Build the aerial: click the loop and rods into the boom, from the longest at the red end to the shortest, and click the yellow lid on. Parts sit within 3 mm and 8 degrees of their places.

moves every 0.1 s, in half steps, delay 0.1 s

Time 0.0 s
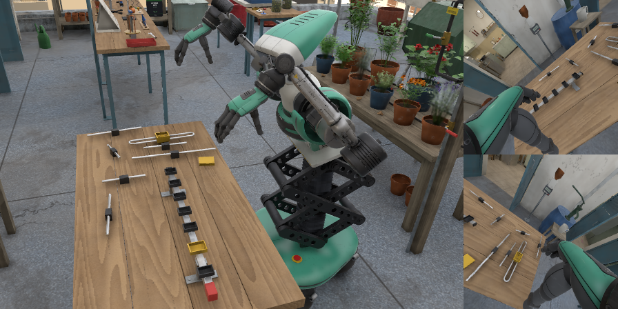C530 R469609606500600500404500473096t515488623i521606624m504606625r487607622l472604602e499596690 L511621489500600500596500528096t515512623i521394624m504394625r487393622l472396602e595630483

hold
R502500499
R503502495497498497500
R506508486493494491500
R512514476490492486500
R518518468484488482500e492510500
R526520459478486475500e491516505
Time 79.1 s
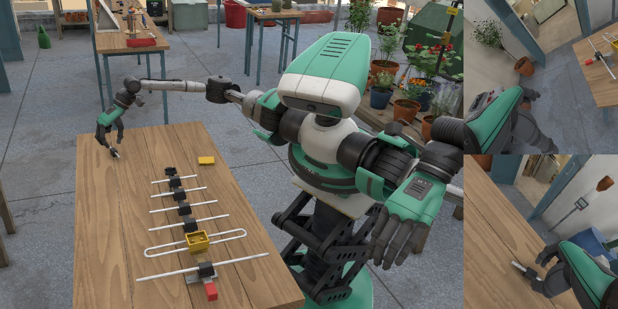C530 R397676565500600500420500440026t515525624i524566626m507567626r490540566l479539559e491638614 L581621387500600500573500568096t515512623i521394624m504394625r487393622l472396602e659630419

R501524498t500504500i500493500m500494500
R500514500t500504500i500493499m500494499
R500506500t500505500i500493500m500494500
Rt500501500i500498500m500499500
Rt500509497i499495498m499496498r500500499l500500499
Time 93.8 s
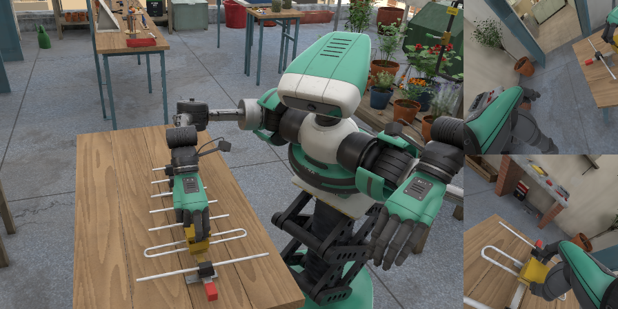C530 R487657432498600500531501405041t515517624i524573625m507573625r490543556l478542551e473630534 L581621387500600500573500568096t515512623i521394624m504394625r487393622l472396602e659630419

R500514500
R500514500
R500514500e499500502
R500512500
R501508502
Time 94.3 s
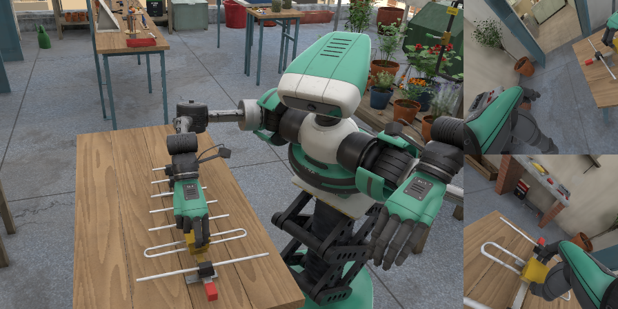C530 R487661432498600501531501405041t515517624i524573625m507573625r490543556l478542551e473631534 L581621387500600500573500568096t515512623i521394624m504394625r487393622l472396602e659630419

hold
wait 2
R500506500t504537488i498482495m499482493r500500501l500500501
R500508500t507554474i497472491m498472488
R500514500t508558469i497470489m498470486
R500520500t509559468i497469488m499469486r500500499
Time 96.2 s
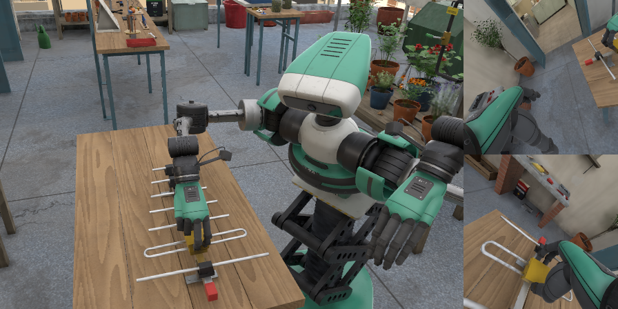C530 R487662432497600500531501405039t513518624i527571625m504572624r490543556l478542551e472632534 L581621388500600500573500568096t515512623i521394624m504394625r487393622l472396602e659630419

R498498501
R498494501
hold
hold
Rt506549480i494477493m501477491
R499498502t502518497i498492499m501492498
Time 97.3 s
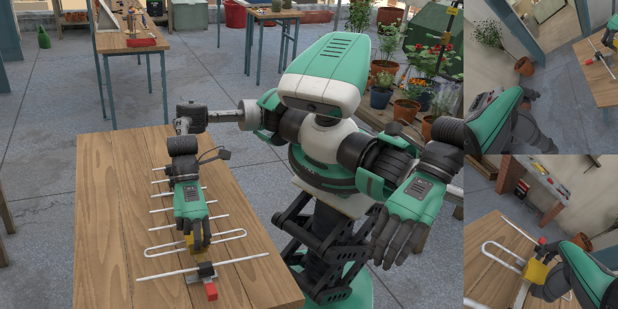C530 R487661432498600500531501405045t513515624i527574625m504575625r490543556l478542551e472632534 L581621387500600500573500568096t515512623i521394624m504394625r487393622l472396602e659630419

R498468509t501492500i499512500m501512500r500499502
R492448531i497513500m502513500r500498506l500499504e494476524
R486434556499500498500t501500500i497505500m502505500r500499504l500499504e490472544
R482432576t501497500i498504500m502505500r500497504l501499506e486480562
R477436588499500496500t501492500i499508500m501508500r500498503l500500503e486486568
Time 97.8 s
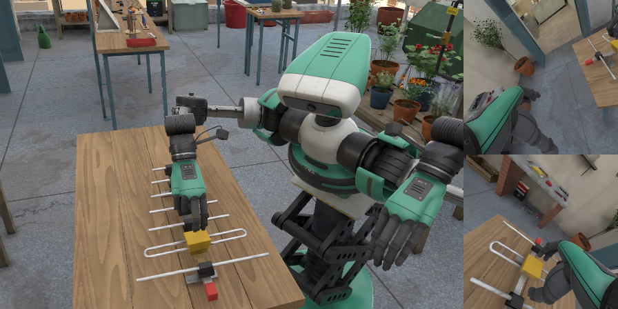C530 R484647443498600500531500405063t515508624i524586625m506587625r490540561l478540556e471626543 L581621387500600500573500568096t515512623i521394624m504394625r487393622l472396602e659630419

R474444592t500491500r500499503l500500503e488494576
R474446592i500506500m500504500l500500502e493490572
R479454583501500498500r500500502l501499502
R483464565r500501502
R489478541
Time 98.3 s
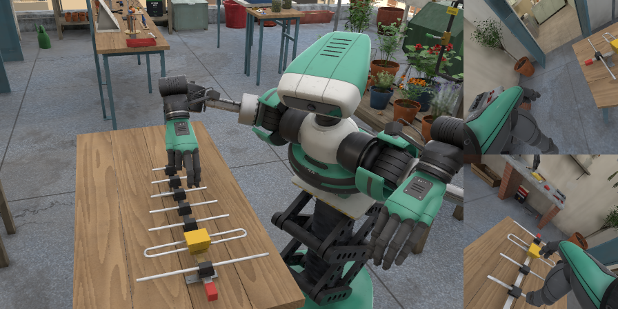C530 R478634465500600499531499405080t514500624i524595625m506594625r490539565l479539559e469625561 L581621388500600500573500568096t515512623i521394624m504394625r487393622l472396602e659630419

R495490520
R500496506
hold
hold
hold
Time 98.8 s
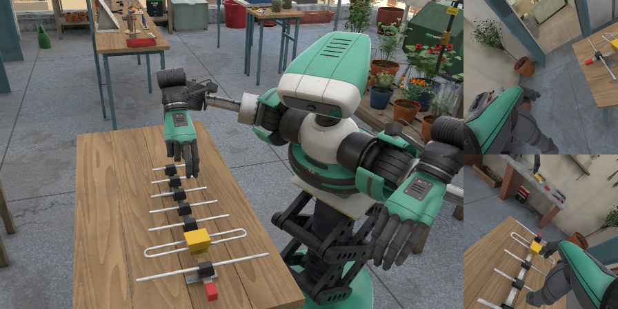C530 R478633468500600500531500405080t514499624i524595625m506594625r490540566l479539560e469624562 L581621387500600500573500568096t515512623i521394624m504394625r487393622l472396602e659630419

hold
hold
hold
hold
hold
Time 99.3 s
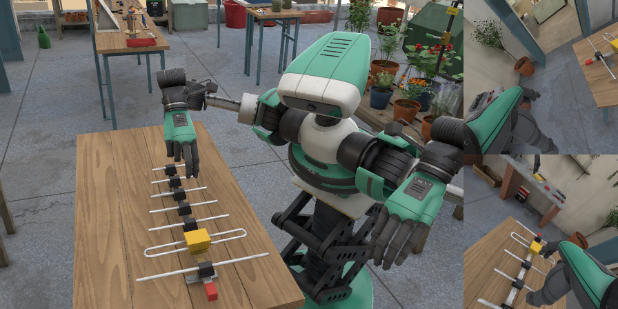C530 R478633468500600500531500405080t514499624i524595625m506594625r490540566l479539560e469624562 L581621387500600500573500568096t515512623i521394624m504394625r487393622l472396602e659630419

done
